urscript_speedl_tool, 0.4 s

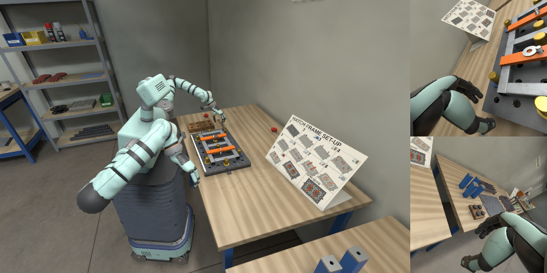R -84 522 518, 0 100 -1, 70 -1 -72, 45, tips 13 10 104, 18 68 105, 3 68 105. L 62 694 1265, 0 100 0, -92 0 39, 40, tips 13 -13 104, 18 -66 105, 3 -66 105. Base. Camera 762, -3 54 84, 100 5 0

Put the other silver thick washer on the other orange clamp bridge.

speedl(in_tool([0.000, 0.000, 0.000, 0.00, 0.00, 0.00]), a=5) # right
rq_move(112) # right
set_thumb([0.000, 0.000, 0.000]) # right
set_index([0.000, 0.000, 0.000]) # right
set_middle([0.000, 0.000, 0.000]) # right
speedl(in_tool([-0.223, 0.012, 0.082, -0.01, 0.02, -1.32]), a=5) # left
rq_move(128) # left
set_thumb([0.000, 0.000, 0.000]) # left
set_index([0.000, 0.000, 0.000]) # left
set_middle([0.000, 0.000, 0.000]) # left
set_base([0.000, 0.000, 0.000])
